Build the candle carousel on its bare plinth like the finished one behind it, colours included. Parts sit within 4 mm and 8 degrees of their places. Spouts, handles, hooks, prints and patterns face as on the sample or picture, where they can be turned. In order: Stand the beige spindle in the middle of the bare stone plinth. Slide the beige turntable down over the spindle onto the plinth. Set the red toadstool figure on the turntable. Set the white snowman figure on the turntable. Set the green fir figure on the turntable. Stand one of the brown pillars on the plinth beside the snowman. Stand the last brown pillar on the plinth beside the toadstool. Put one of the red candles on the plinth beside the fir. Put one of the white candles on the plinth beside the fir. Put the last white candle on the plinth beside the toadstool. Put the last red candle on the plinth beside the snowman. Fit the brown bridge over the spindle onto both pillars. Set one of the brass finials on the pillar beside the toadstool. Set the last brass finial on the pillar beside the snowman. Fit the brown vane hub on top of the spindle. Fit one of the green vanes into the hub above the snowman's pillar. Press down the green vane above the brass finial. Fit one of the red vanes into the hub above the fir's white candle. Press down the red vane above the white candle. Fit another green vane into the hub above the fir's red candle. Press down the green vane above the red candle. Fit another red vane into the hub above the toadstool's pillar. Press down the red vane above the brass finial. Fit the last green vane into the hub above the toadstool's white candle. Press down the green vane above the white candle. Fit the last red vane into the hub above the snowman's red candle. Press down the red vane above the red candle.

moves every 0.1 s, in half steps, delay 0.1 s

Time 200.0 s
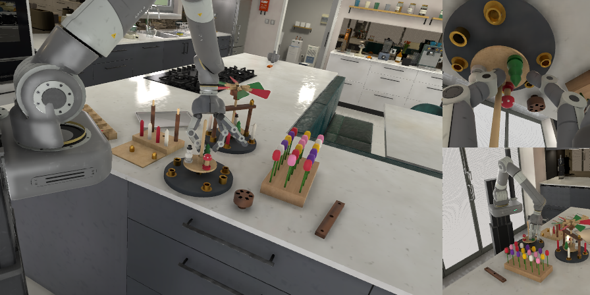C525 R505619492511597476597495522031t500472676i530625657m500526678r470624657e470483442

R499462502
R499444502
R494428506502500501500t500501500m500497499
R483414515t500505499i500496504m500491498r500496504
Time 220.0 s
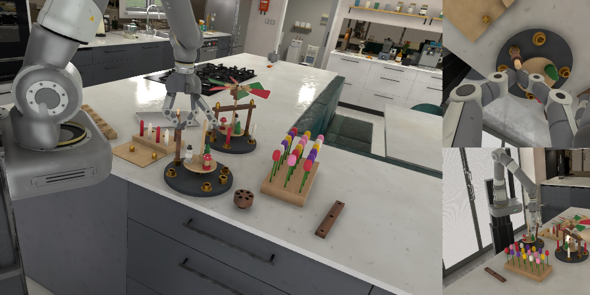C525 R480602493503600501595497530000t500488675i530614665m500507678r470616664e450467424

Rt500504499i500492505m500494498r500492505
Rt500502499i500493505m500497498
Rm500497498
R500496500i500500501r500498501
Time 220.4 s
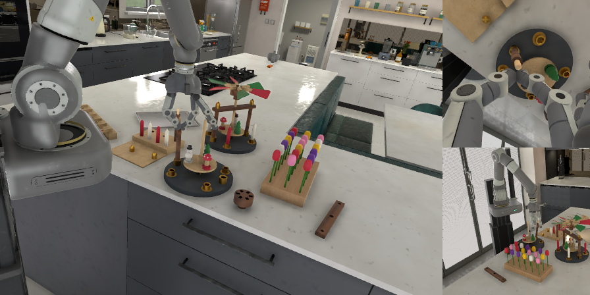C525 R480602493503600501595497530000t500488676i530608670m500508678r470609668e451467424

R500488500t500502499i500502499r500501500
R500480500
R500476500i500503498
R500474500i500501499
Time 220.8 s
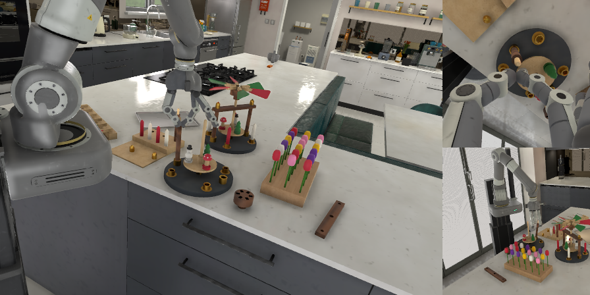C525 R480599493503600501595497530000t500488676i530609669m500508678r470610668e449466423

R500472500i500501499
R500474500i500501499
R500476500t500501499i500500499m500497499
R501482498
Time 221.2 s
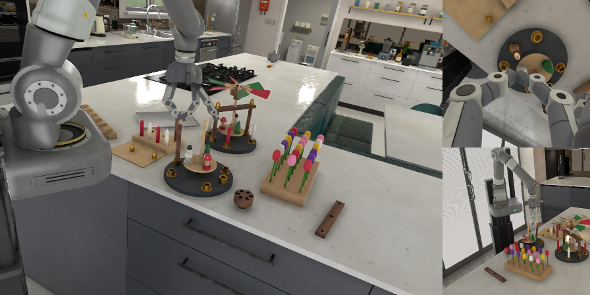C525 R480592493503600501595497530000t500488676i530611668m500508678r470610668e444464421

hold
hold
Rt500502499
hold
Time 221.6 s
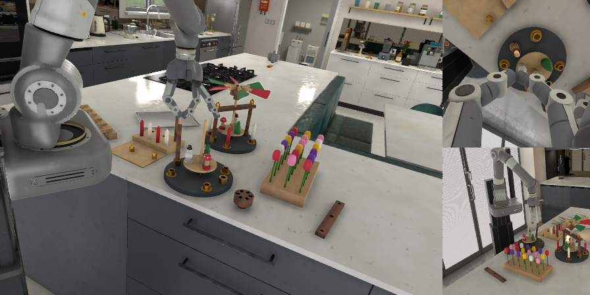C525 R480591493503600501595497530000t500488675i530610667m500508678r470610668e444464421

R499494502498500499500t500500499i500502499m500499499r500502499
R498484506497500498500t500494500i500506497m500506500r500507495
R496480514489498495500t500488500i500512491m500514500r500512491
R493482526480494490500t500487501i500512491m500516501r500512490
R491494532479494489500m500511501e530518538
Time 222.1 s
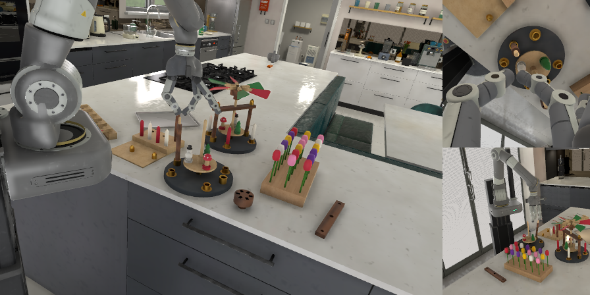C525 R479588494505600497595497530007t500483675i530616664m500513678r470616664e443464422

R493506526485496490500t500495500e531518534
R497508512492498495500
hold
R499500502t500501500
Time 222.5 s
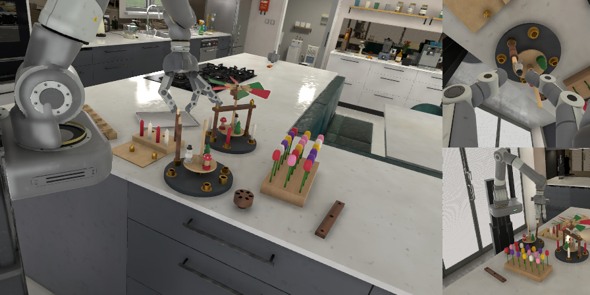C525 R478588499511598485594494534026t500474676i530625657m500523678r470624657e449467429

Rm500499499
hold
R501508498
R498520499
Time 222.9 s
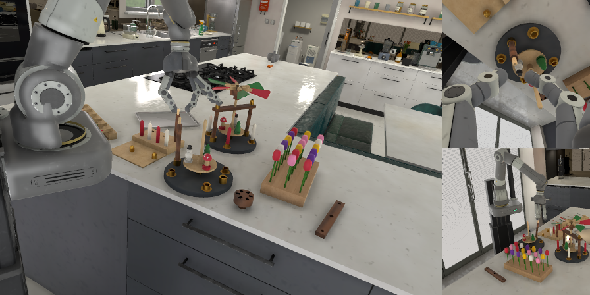C525 R478588500512598485594494534025t500475676i530625657m500523678r470624657e449467429

R497532501
R499542502
R500540500501500498500
R498530499
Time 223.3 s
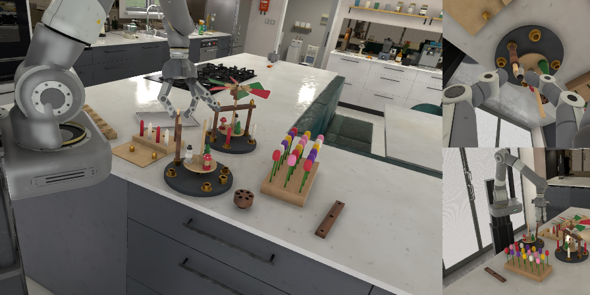C525 R478595500512598485594494534024t500475676i530625657m500522678r470624657e452469432

R498516499
hold
hold
Rt500503500m500497500
